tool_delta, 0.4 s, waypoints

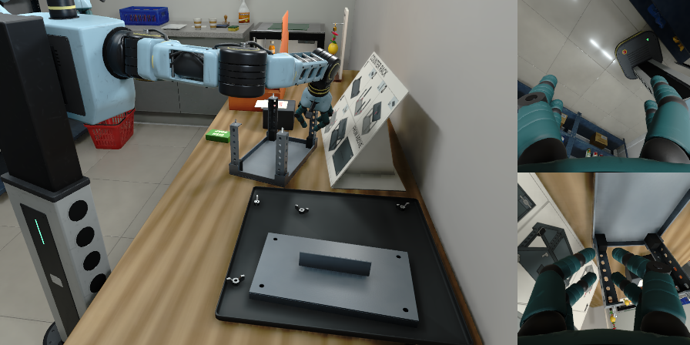R 161 432 1089, 0 88 48, -94 -17 30, 20, tips 19 -18 131, 19 18 131, -19 18 131, -19 -18 131. L -584 230 1364, 0 100 0, 53 0 -85, 112, tips 19 66 131, 19 -66 131, -19 -66 131, -19 66 131. Base. Camera 1404, 0 49 87, 100 0 0

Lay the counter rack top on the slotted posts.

R488505438501502507501t500500500i500500500m500500500r500500500 L500500500500500500500 B500500500
